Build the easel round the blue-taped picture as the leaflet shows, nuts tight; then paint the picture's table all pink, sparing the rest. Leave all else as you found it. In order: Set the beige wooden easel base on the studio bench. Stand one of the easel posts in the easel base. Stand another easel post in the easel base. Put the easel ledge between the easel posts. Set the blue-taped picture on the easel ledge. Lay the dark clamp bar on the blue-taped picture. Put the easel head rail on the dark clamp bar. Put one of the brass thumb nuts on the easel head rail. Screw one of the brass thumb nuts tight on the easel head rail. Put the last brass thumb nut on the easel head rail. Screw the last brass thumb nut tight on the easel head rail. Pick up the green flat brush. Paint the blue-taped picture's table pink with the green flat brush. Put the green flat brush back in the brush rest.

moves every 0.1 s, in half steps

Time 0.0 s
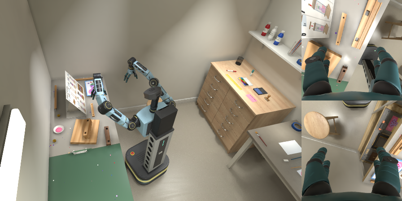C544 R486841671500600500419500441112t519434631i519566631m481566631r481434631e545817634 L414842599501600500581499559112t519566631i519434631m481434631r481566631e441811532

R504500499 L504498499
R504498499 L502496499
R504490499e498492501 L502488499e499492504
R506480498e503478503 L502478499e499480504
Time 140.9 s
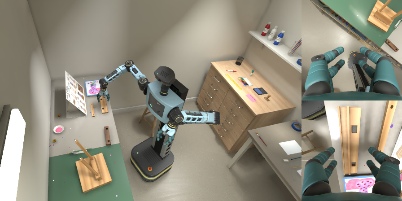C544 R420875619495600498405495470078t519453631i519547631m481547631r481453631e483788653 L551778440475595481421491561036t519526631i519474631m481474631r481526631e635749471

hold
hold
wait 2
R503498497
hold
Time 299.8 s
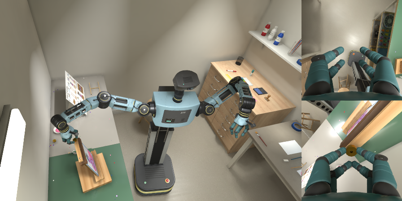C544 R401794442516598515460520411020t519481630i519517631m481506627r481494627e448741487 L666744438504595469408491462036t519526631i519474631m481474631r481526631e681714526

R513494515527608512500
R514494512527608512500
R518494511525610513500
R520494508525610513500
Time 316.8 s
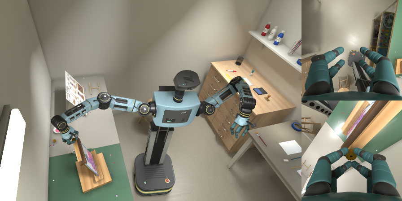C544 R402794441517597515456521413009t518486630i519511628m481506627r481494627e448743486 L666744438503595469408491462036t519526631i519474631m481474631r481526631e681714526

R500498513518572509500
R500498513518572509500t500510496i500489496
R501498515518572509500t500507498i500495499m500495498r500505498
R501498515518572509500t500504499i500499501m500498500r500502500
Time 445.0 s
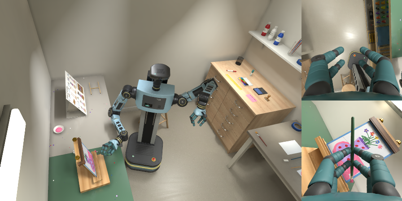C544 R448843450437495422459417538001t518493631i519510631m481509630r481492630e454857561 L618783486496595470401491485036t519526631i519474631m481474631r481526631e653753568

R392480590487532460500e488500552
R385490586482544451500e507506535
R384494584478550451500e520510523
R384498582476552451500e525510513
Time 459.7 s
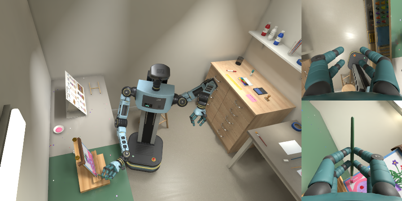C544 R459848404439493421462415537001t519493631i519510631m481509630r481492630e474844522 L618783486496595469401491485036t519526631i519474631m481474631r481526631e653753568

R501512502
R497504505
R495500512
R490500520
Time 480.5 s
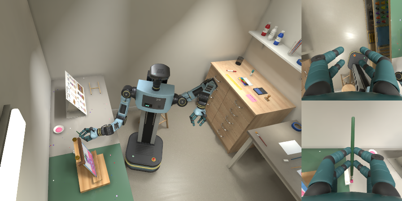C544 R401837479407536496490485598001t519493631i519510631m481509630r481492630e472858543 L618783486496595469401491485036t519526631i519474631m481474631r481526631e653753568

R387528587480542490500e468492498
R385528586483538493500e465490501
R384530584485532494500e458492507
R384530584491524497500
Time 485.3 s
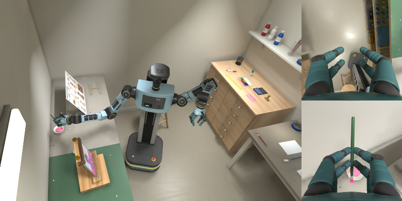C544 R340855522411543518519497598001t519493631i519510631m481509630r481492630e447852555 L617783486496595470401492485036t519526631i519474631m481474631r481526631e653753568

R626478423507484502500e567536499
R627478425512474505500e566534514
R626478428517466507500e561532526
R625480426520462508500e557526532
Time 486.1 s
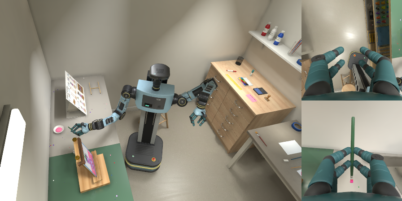C544 R384847494406531486478476594001t519493631i519510631m481509630r481492630e467862563 L617783486496595470401491485036t519526631i519474631m481474631r481526631e653753568

R622482422524452522500e519506532
R621482421525452524500e509504529
R621484421526452527500e503500522
R621484419524454530500e497500516
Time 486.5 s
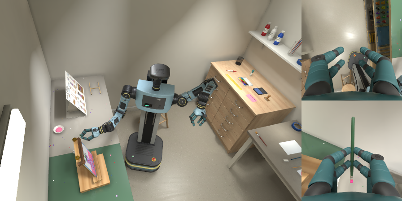C544 R406844479409521463458457580001t519493631i519510631m481509630r481492630e469863568 L617783486496595470401491485036t519526631i519474631m481474631r481526631e653753568

R621486419524454534500e492498509
R620486417522454535500e487498500
R620490417521454539500e485496492
R618490415520456542500e484496482
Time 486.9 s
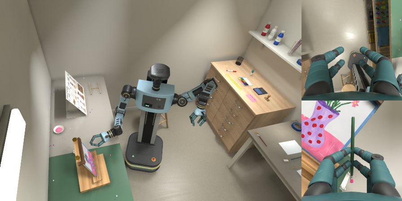C544 R428841464419508442451437560001t519493631i519510631m481509630r481492630e468862568 L618783486496595469401491485036t519526631i519474631m481474631r481526631e653753568

R616494412520458542500e482494472
R614498410518460543500
R612506405516462541500
R604512405512468536500
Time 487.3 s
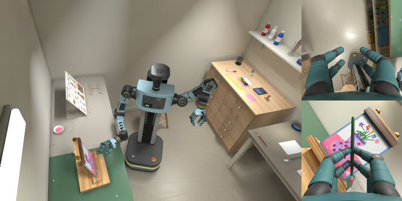C544 R448841447433497426458419541001t519493631i519510631m481509630r481492630e466861561 L618783486496595469401491485036t519526631i519474631m481474631r481526631e653753568

R585518418506478525500
R559518437
R533514464
R514506485
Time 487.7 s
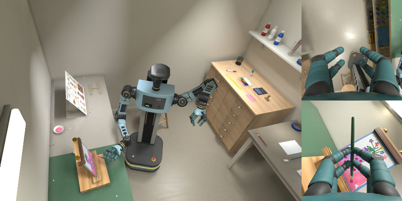C544 R458844436438493422462415537001t519493631i519510631m481509630r481492630e470860552 L618783486496595469401491485036t519526631i519474631m481474631r481526631e653753568

hold
hold
hold
hold
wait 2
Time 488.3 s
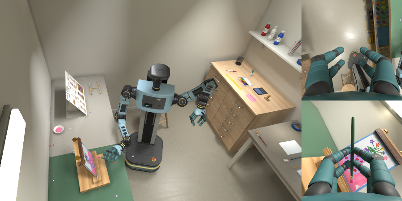C544 R458844436439493421462415537001t519493631i519510631m481509630r481492630e470860552 L618783486496595469401491485036t519526631i519474631m481474631r481526631e653753568

R496500501
hold
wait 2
R499500503
hold
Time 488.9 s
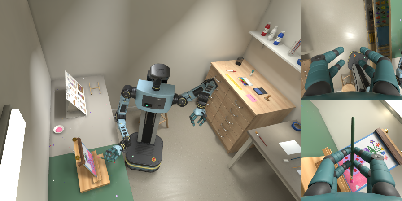C544 R458844436439493421462415537001t519493631i519510631m481509630r481492630e470860552 L618783486496595469401491485036t519526631i519474631m481474631r481526631e653753568

R494502506
R485506513
R473512521
R466518530
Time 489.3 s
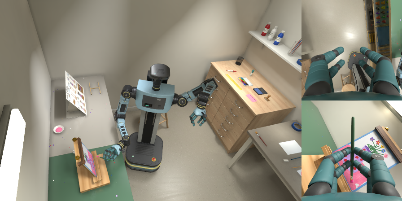C544 R455846438439493421462415537001t519493631i519510631m481509630r481492630e468860554 L618783486496595470401491485036t519526631i519474631m481474631r481526631e653753568

R459522534
R457520535500500500500
R462520531
R469516527e475496527
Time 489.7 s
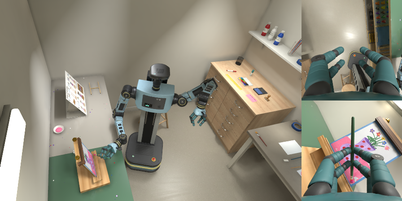C544 R448850444439493421462415537001t519493631i519510631m481509630r481492630e464860561 L618783486496595469401491485036t519526631i519474631m481474631r481526631e653753568

R476512516
R483506506
R485504501
R487504498
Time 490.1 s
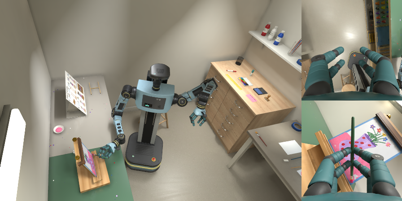C544 R445851445439493421462415537001t519493631i519510631m481509630r481492630e461860562 L618783486496595469401491485036t519526631i519474631m481474631r481526631e653753568

R489502499
hold
R496496501
R496488499
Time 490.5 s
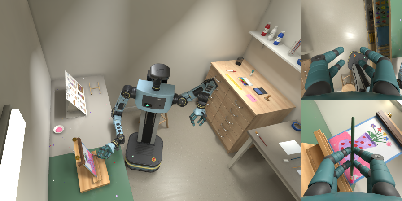C544 R444851444439493421462415537001t519493631i519510631m481509630r481492630e461860562 L618783486496595469401491485036t519526631i519474631m481474631r481526631e653753568

R495482497
R495478497
R493476498
R493474498
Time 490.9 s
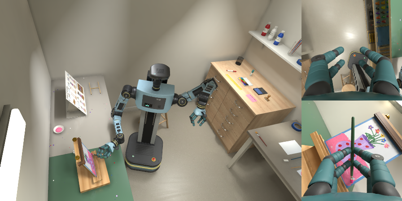C544 R443847443439493421462415537001t519493631i519510631m481509630r481492630e460859561 L618783486496595469401491485036t519526631i519474631m481474631r481526631e653753568

R491470499
R489464499
R489458497
R489456497
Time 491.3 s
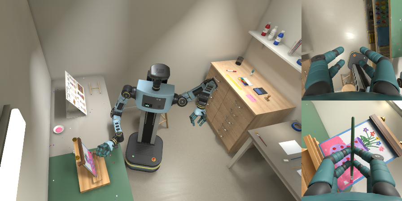C544 R441841443439493421462415537001t519493631i519510631m481509630r481492630e459859560 L618783486496595469401491485036t519526631i519474631m481474631r481526631e653753568

R489456497
R487454498
R487458498e483492487
R491468499
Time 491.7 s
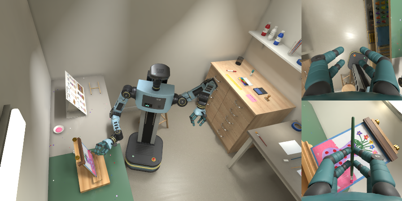C544 R439833442439493421462415537001t519493631i519510631m481509630r481492630e458858558 L618783486496595469401491485036t519526631i519474631m481474631r481526631e653753568

R494478500
hold
R503494503
R513494506
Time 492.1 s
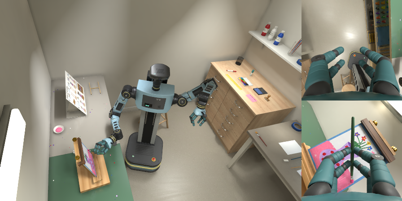C544 R439831442439493421462415537001t519493631i519510631m481509630r481492630e457857557 L617783486496595469401491485036t519526631i519474631m481474631r481526631e653753568

R522500497
R529512474
R521520462
R503518470
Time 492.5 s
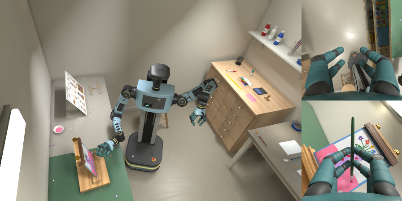C544 R443833437439493421462415537001t519493631i519510631m481509630r481492630e460858553 L618783486496595469401491485036t519526631i519474631m481474631r481526631e653753568

R489510485
hold
R495506504
R502516506
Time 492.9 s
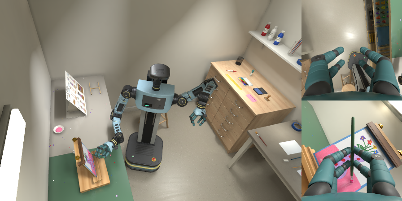C544 R442835436439493421462415537001t519493631i519510631m481509630r481492630e460858552 L617783486496595469401491485036t519526631i519474631m481474631r481526631e653753568

R504526507
R507532508
R504528511
R499520517
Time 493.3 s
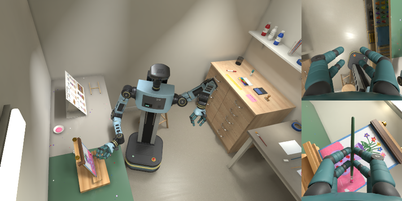C544 R443840438439493421462415537001t519493631i519510631m481509630r481492630e461859554 L618783486496595470401491485036t519526631i519474631m481474631r481526631e653753568

R494512521
R493508523
R494504519
R495502512
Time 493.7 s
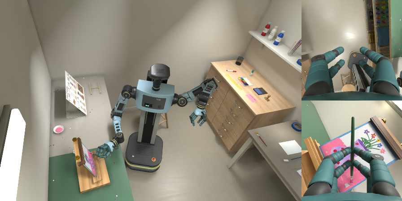C544 R442842441439493421462415537001t519493631i519510631m481509630r481492630e460859558 L618783486496595469401491485036t519526631i519474631m481474631r481526631e653753568

R498502507e492498502
R501508504
R503512501
R503514501
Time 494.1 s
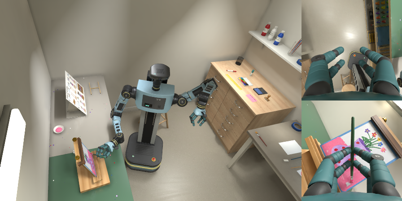C544 R443843441439493421462415537001t519493631i519510631m481509630r481492630e460859559 L618783486496595469401491485036t519526631i519474631m481474631r481526631e653753568

R503512501
R504510499
R503508497
R503506497
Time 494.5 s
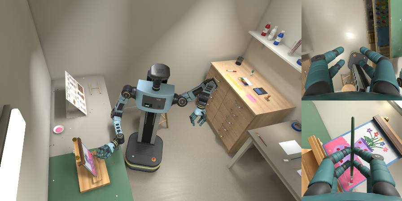C544 R443845441439493421462415537001t519493631i519510631m481509630r481492630e460859558 L618783486496595469401491485036t519526631i519474631m481474631r481526631e653753568

R503504497
hold
R499502503
R498504507
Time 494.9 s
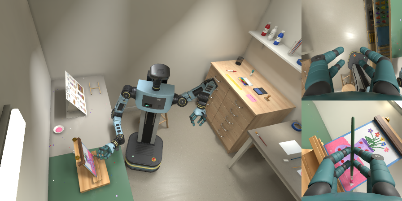C544 R444846440439493421462415537001t519493631i519510631m481509630r481492630e461859558 L618783486496595469401491485036t519526631i519474631m481474631r481526631e653753568

R497506509
R497508511
hold
hold
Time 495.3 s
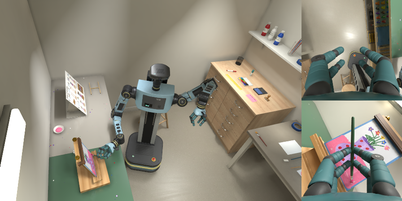C544 R444847442439493421462415537001t519493631i519510631m481509630r481492630e460859559 L618783486496595469401491485036t519526631i519474631m481474631r481526631e653753568

R500500500
R504500492
R507500483
R510500474
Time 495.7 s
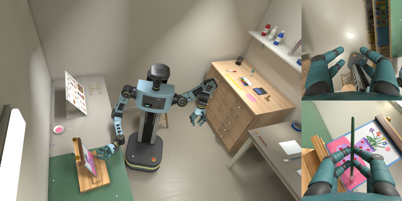C544 R444847440439493421462415537001t519493631i519510631m481509630r481492630e461859558 L618783486496595469401491485036t519526631i519474631m481474631r481526631e653753568

R513502468
R514502466
R513502470
R510500478
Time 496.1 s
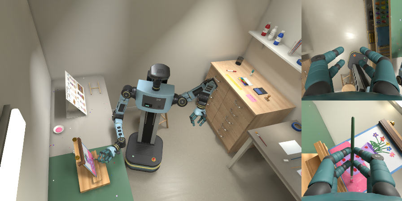C544 R447848434439493421462415537001t519493631i519510631m481509630r481492630e464859552 L618783486496595469401491485036t519526631i519474631m481474631r481526631e653753568

R506500485
hold
hold
hold
R506496504500498500500
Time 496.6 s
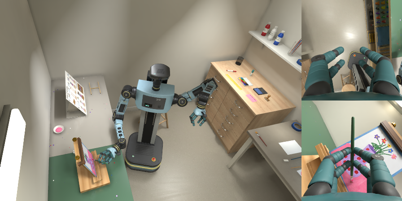C544 R448848432439493421462415537001t519493631i519510631m481509630r481492630e465859550 L618783486496595469401491485036t519526631i519474631m481474631r481526631e653753568

R512494511
R505488528
R491484545
R476482556
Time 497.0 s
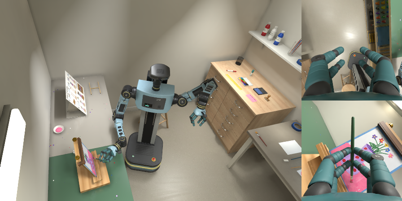C544 R449846436440493420462415536001t519493631i519510631m481509630r481492630e464859554 L618783486496595470401491485036t519526631i519474631m481474631r481526631e653753568

R469484554e469500548
R469492533e472496530
R473500513
R483502499
